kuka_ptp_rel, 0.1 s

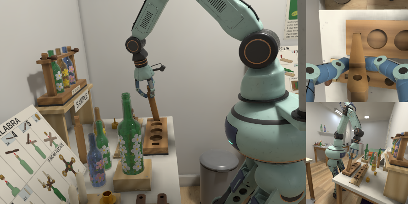R joints 27 31 106 -15 42 -76, 383 -267 178, -16 -18 -97, 47 85 -23, 19, tips 0 -18 146, 16 9 146, -14 8 146. Torso joints 290. Base. Camera 299 873 507, 6 -95 -31, -100 -4 -6

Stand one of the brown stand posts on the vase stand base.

PTP_REL {A1 0.59, A2 -0.14, A3 0.21, A4 1.05, A5 -0.44, A6 -1.36}
GRIP(3.6)
